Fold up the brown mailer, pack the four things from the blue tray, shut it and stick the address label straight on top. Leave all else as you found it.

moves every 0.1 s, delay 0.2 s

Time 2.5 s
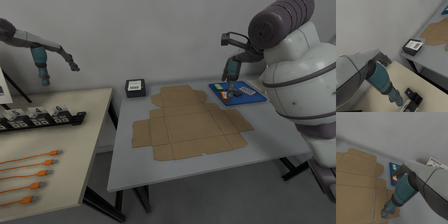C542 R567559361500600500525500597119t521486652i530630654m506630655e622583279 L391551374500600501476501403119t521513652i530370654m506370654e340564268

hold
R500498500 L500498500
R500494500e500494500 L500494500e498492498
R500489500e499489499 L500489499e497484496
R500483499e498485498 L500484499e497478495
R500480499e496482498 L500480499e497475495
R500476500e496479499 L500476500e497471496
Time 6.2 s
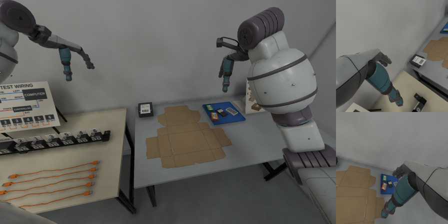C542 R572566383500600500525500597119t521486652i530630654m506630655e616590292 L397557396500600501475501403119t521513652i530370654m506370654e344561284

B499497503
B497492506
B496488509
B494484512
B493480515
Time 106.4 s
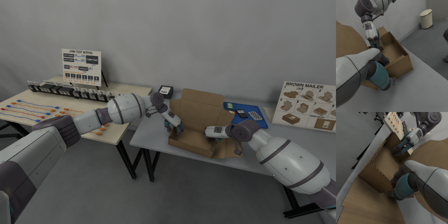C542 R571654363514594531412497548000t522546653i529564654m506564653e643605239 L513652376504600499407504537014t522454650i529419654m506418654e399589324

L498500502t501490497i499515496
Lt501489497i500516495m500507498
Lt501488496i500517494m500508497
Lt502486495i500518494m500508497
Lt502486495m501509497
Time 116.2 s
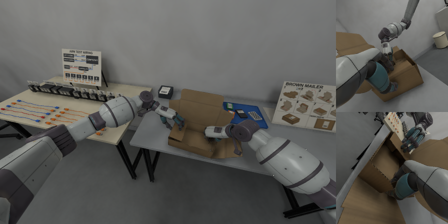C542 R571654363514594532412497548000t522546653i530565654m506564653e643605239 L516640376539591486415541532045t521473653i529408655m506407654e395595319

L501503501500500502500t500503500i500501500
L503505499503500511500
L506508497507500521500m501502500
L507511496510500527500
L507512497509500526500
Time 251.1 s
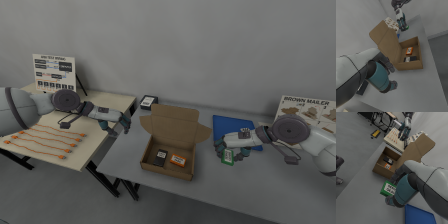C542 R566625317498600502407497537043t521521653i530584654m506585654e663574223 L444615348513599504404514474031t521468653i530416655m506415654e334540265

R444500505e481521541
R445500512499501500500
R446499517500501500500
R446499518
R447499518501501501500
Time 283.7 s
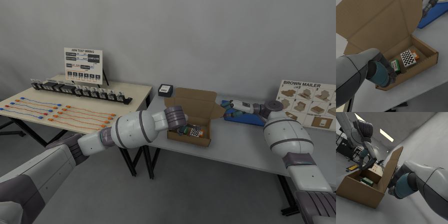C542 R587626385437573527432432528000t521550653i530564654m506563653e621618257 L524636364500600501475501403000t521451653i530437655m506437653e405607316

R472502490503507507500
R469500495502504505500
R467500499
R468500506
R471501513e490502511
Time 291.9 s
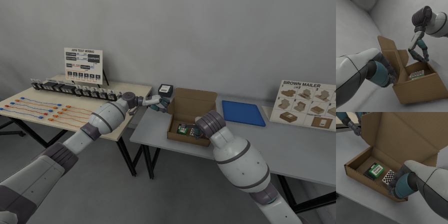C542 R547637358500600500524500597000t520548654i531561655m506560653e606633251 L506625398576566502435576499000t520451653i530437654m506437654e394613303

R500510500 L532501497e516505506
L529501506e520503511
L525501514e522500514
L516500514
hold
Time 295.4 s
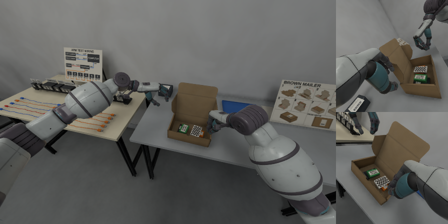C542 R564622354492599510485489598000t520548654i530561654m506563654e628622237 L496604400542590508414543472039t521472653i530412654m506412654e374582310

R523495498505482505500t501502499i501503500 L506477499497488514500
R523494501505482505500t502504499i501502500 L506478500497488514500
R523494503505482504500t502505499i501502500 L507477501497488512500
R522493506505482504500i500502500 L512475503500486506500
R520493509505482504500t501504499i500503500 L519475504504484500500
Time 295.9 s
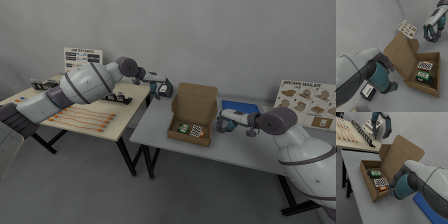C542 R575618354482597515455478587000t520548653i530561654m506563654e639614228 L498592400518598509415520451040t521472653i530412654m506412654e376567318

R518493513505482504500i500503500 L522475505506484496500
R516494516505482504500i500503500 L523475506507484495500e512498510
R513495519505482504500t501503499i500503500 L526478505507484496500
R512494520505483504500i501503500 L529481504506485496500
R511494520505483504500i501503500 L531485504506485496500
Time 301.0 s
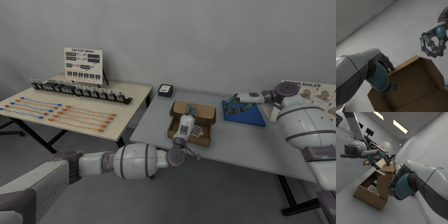C542 R590609376455588512414453521000t519548653i531561654m506563654e630603263 L536612374527536589490593466040t522472653i530414654m505409655e403616305

Ri500504500 Li499502500
Ri500504500 L500499500495500502500i499500501
Ri501504500 L498493494491500503500i499498501
Ri501504500 L497488491488500503500i500496501
Ri501504500 L497487489487500504500i500496501m499501500
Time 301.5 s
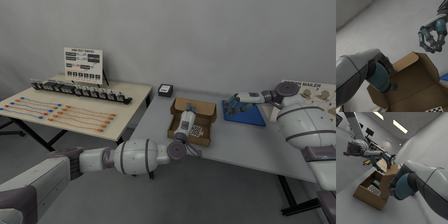C542 R590610376455588511414453521000t519548653i531561654m506563654e630603263 L536612376526546585487589456036t522472653i529416654m506414654e403615307

Ri500504500 L495484488486500504500m499500500e497487510
Ri500504500 L490479487485500504500i500498500e495483513
Ri500504500 L487476486484500505500m500499500e494481514
Ri501504500 L486476484483500505500e497481514
Ri501504500 L483479491485503506500t499496500
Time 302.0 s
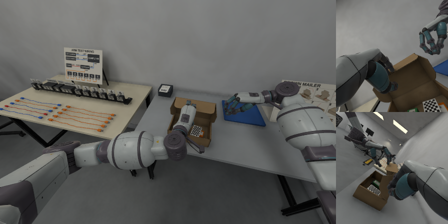C542 R590609376454588511414453522000t519548653i531561654m506563654e630603262 L533604369522566572481575437038t522472653i529412654m505414654e400608312

Ri501504500 L477488503488509507500t499495500
Ri500504500 L472495513490514507500i500499500
Ri500504500 L470498516490516506500t500496500e450454494
Ri500504500 L471497517490516506500t500496500e453452493
Ri501504500 L472497517490516506500e459454491
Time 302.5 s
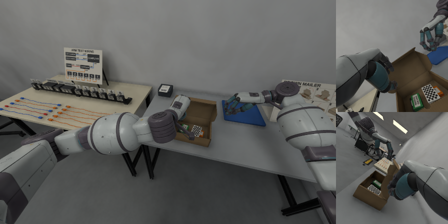C542 R590609376454588512414453522000t519548653i531561654m506563654e630603262 L522598368521583552463556426034t521467653i529411654m506413654e384590313

Rt501502499i501504500 L472497517490516506500t500497500e464456490
Ri501504500 L471497517490516506500t500497500e469458490
Ri501504500 L471497517490515506500t500497500e475461492
Ri500504500 L471497517490515506500t500497500
Ri500504500 L472498518490516506500t500497500
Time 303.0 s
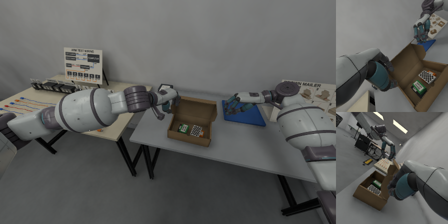C542 R590609376454588512414453522000t519548652i531561654m506563654e630603262 L507597375522592531436538433029t521462653i529411654m506413654e367568309

Ri500504500 L472497518490516506500t500497500
Ri501504500 L478500518492516503500t500497500
Ri501504500 L488504518496516498500t500497500
Ri501504500 L496509518499516495500t500497500
Ri500504500 L499510518500517494500t500497500
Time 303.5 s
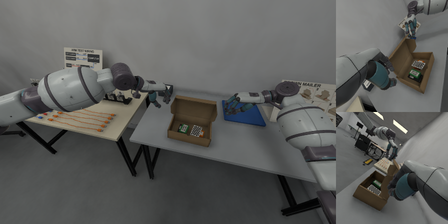C542 R590609376455588512414453522000t519548652i531561654m506563654e630603263 L495597383519597511416522450025t521458653i530411654m506413654e363559309

Ri500504500 L499510518501517494500t500497500
Ri500504500 L500510518501517495500t500497500
Ri501504500 L500509517501516495500t500497500
Ri501504500 L500509517500516494500t500497500e520516513
R497500501i501504500 L500510517500517494500t500497500
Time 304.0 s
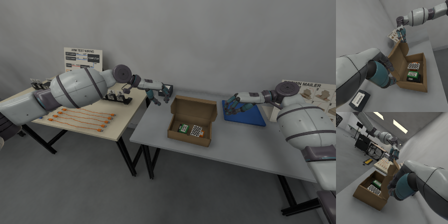C542 R590609376455588511414453522000t519548652i531561654m506563654e630603262 L495601391531595505408531478020t522453653i530411654m506413654e370567313

R492500502500501500500t501503499i500504500 L501509517501517495500t500497500
R488500503500502500500i500504500 L503510516501517495500t500499499i500501500
R487500503500502500500i500504500 L504510516501517495500t501490496i500508499m500504499
R486499504500502501500i501504500 L508509514501517495500t499499500i500502500m500502500
R486499504500502501500i501504500 L512508511501516495500i500504500m500504500
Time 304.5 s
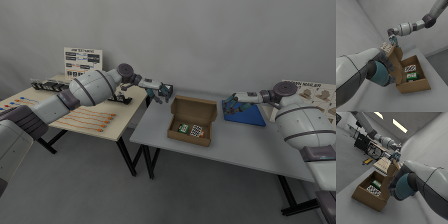C542 R586609377455589512415453523000t519548652i531561654m506563654e629605263 L496606400542590494410543510013t522447652i529413654m506414654e384576321

R490499503500502500500i501504500 L518506505500513497500t499504502i500503501m500503501e533503518
R496499501i500504500 L524503498m500504501e522499512
Ri500504500 L522500495i500504500m500504500
Ri500504500 L511499496i500506500m500505500
Ri501504500 Li500506500m500505500
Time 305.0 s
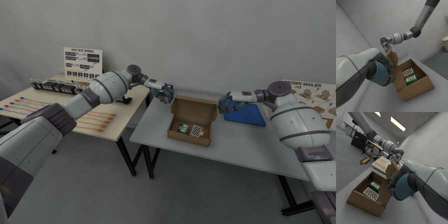C542 R582609379455588513415453526000t519548652i531561654m506563654e628605263 L504609402545588486416547526009t521449653i529418655m506420655e398578328

Ri501504500 Li500505500m500504500
Ri501504500 Li500506500m500505500
Ri500504500 Li500506500m500505500
Ri500504500 Li500506500m500505500
Ri500504500 L500499500i500506500m500505500
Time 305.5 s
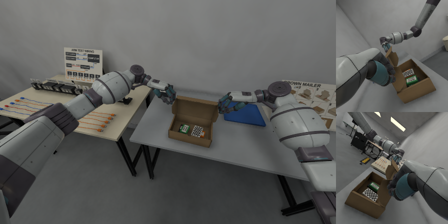C542 R582609379455588513415453525000t519548652i531561654m506563654e628606263 L506609401545588486415547525001t521449653i529427655m506427654e399578328

Ri501504500 Li500506500m500505500
Ri501504500 L500499500t501496499i500504499m500501500
Ri501504500 Lt502483494i500511495m500505497
Ri500504500 Lt502480493i500513494m501505497
Ri500504500 L501500500t502488496i500509497m500503499
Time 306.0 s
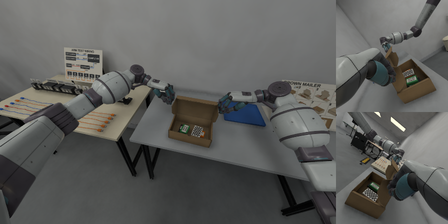C542 R582609379455588513415453525000t519548652i531561654m506563654e628606263 L506608401545588486415547525000t521449653i530434655m506433654e399578328

R499500502500501500500i500504500 L509499502500501500500t501497499i500504499m500499501
R498499504i501504500 L517498504t500500499i500502499m500498501
R496499505500501500500i501504500 L517499503t500500499
R494500504i501504500 L511500500
R491501502i500504500 L509501497
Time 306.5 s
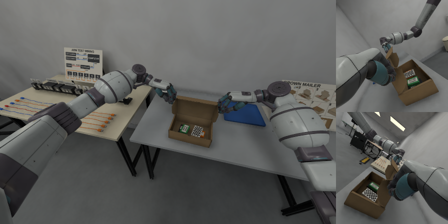C542 R582609380455588514416453526000t519548652i531561654m506562653e627606264 L510608403545588486416547526000t521447652i531433655m506436653e403578330

R489502500i500504500 L509503494
R488504493i500504500 L506505486
R486508484i501504500m499507503 L502509478e485503492
R485512478t500504499i501504500 L500513473i499502500e483504490
R485515478i501504500m499508503 L500516473e484506489
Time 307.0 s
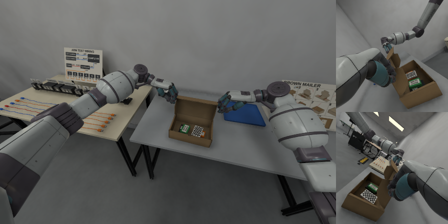C542 R580609378454588515417452527000t520546653i530560654m507556651e628608260 L511607400546588486416548525000t521450653i531434654m506442651e399580328

R486518481t501504499i500504500 L501519475t500497499e487507490
R487521483t501504499i500504500 L501522477i500502499m499491503e489507491
R488524484i500504500 L502525479e491507492
R488525485i500504500 L502525481
R488524486t501503499i500504500 L502524482
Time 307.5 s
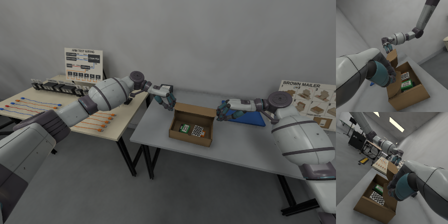C542 R576616366454587516417451527000t520546653i530560654m506556651e630615249 L507615388547587487416549525000t521450653i530435654m506442650e389583321

R488524488i501504500m499509503 L502524483m499490504
R489525489i501504500e499505490 L503526484
R490527491i501504501e499505491 L503527486t501497499
R491527493i500504500m499509504 L504528489
R493526495i500504500 L503527491500502502500
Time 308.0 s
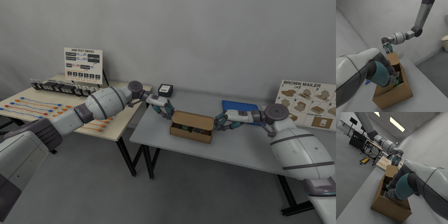C542 R574627359454587516417451527000t520546652i531560654m506557651e629620240 L506625381547587487416549525000t521450653i530435654m506440651e386588316

R494517497i500504500 L504517494
R497506499i501504500 L502507496
R506497497i501504500 L494497501e497491503
R517492498i501504500 L484491504t500498499
R525488514i500504500m500503501 L482478502500498503500t500508501i500493501m500489502
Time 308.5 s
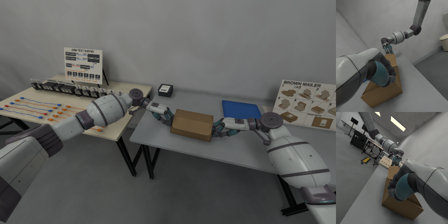C542 R573634356454588515417452527000t520546652i531560654m506561653e629621237 L504633379547587486416549526000t521449652i530434654m505435653e385590314

R527487533i500504500 L486468498500493503500t500525502i500481502m500479502
R526486545i500504500m500499500 L491468496499488503500t501533501i500468501m500476500
R525487547500501499500i501504500 L492475496499484502500t500528499i499477499m500476499e470479485
R521488548i501504500 L494478496499482502500i500484498m500485499
R516490549500501499500i501504500 L496476496499481502500t500506499i500493499
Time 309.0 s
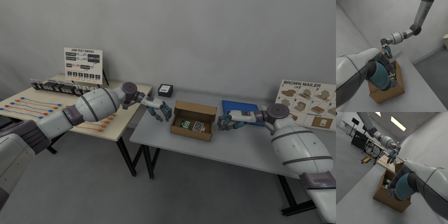C542 R586628370455588514416452526000t520546652i530560654m505564654e628613253 L498621379544589491412545515045t522476654i530410656m505411655e373581310

R504493552i500504500 L499476495499481502500
R492497552i500504500 L502477495499481502500
R475500545i500504500e476480540 L506480494499481502500
R463502537500502498500i501504500e476488529 L511481494499481502500t500499501m501500500
R456504527i501504500e476499519 L515483492499482502500
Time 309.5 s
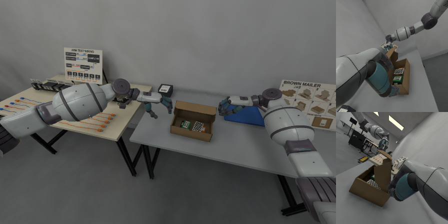C542 R589624396454588514417452527000t520546652i530560654m505563654e617600279 L497609377540591503410540483065t522486653i530400655m505400655e362569304

R452504519i501504500e477505513 L519486492499483502500
R450511515501501500500i500504500e477509509 L521491492499482503500e507503507
R450515514i500504500 L523491494499481503500e512513509
R454524512501501500500i500504500m501500500 L523493495499481502500
R459530511i501504500 L523493495500481503500
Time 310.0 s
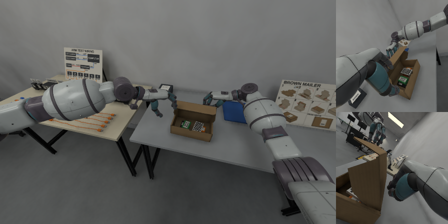C542 R562628409455588514416453529000t520546652i530560654m505563654e605601287 L507601373532594514420535450065t522485654i530400655m506400655e364566307

R468532508i501504500 L524494494500481503500
R476525506500501500500i501504500 L524493495500481503500
R487516503i500505500 L524493495499481503500
R495506501 L524493494499481504500
Rt501502499 L524494494499481504500e546511528
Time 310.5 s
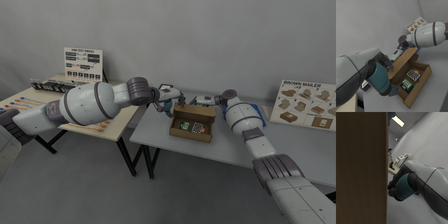C542 R547641413455588515417453529000t520546652i531560654m506563654e594605291 L517598371524595521438531428065t522485654i530400655m506400655e379575317

Rt502511496i500494497m500497498 L525494494499481504500e550508528
Rt503522491i499485494m500493496 L524494494499481504500e554507527
Rt504526488i499482492m500491495 L523494495499482504500e554505524
Rt503518492i498488494m500494497 L515497496500488504500
Rt501508497i496496498m501498499 L507498498
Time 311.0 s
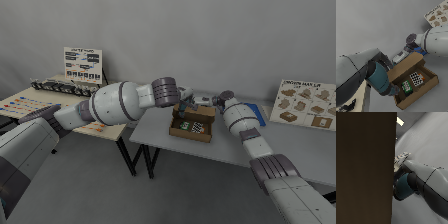C542 R547642413456588515417453529000t521555649i535560653m506561653e594605290 L530594368511596524468527409065t522485654i530400655m506400655e403580330

Rt500497501i495504501m501500500 L500501499
Rt500490503i498505502m500502501
Rt500490503i500504502
Rt500490503m499502501
Rt500491502 L501501500
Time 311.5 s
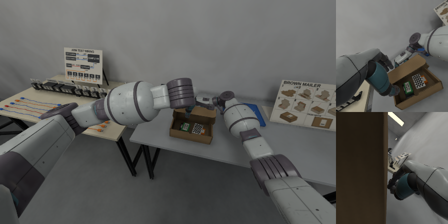C542 R547642413456588515417453529000t519556648i532564654m506562654e594605290 L532594368508596525471526408065t522485654i530400655m506400655e408580332

hold
Rt501510497i499493497m500497499
Rt503523491i498484493m501492496
Rt501490503i499502501m500501501
Rt500490503
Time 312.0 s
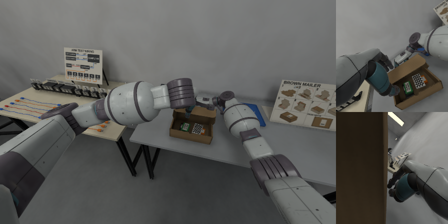C542 R547642413456588515417453529000t520553649i533562653m505562654e594605290 L532594367508597525471526408065t522485654i530400655m506400655e408580332

R500501499 L502500505500499500500
R501502498t500498501 L505498516500498500500
R501503497t501500501i499500500m501500500 L509497524500497500500
R502503497t501501501 L511496527500497500500
R501503497t501502501 L509500525e511497505
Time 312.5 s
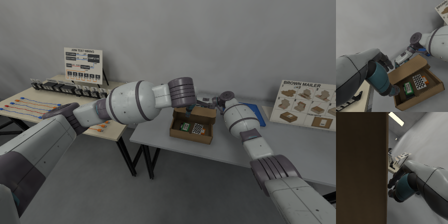C542 R547642412456588515417453529001t520544652i531566655m505564655e594606290 L534593373507597525473526407065t522485654i530400655m506400655e411580333

Rt501503500 L506509518500499499500e505500502
R499499499t501504500i500499500 L502518508
Rt500504500 L498521496
R500499500t500504500 L496522488
Rt501505499i499495498m500498499 L496523485
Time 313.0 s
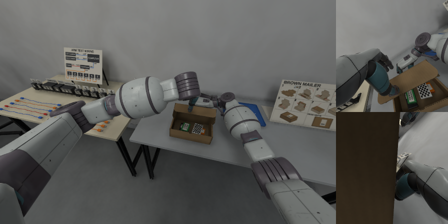C542 R547643411456588515417453529000t521548653i531565655m506564655e595607288 L536598380507597524475525407065t522485654i530400655m506400655e413581333

Rt503518493i498487494m500494496 L497523486
Rt503522491i498484493m501492496 L497522489e495508494
Rt502515494i500489495m501496498 L498521492t500500499
Rt502506498i501494498m500499500 L498521493
Rt501498500i501499500m499502501 L499522495
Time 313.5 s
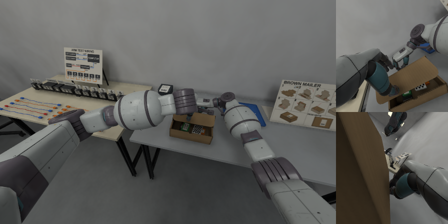C542 R548643411456588515417453529000t520552652i529564654m506561653e595607289 L534610374507597525475526407064t522485653i530400655m506400655e410587329

L500524500t499500500
Ri500499499 L500521503
L500512502
L500504501
Ri500499500 L500500501
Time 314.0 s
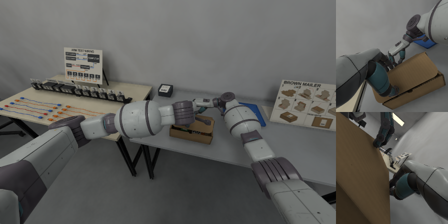C542 R547643411456588515417453529000t520549652i531564654m505563654e595607288 L534620373507597525475526407065t521485653i530400655m506400655e409592326

hold
hold
Rt502511496i499492497m501497498 Lt500499501
Rt503518493i499488495m501495497
R499500501t502510497i499493497m501497499
Rt501501500i500498500m500500501
